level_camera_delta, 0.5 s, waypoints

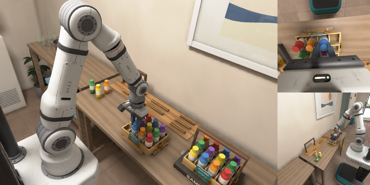R 24 692 703, 0 100 0, -70 0 72, 24. Base. Camera 793, 3 58 81, 100 -6 0

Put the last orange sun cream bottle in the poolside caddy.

R500497500500500499515
